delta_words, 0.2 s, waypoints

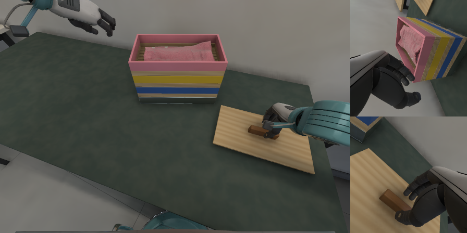R 300 417 246, 0 100 0, 33 0 95, 36, tips 15 22 124, 21 72 126, 4 73 125. L -225 219 472, 0 77 64, -100 0 0, 26, tips 15 -26 124, 21 -67 125, 4 -67 125. Base. Head 0 55. Camera 470, 0 82 57, 100 0 0

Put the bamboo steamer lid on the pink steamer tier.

R down 6 open 1t500500500i500500500m500500500 L right 0i500500500m501500500 B500500500
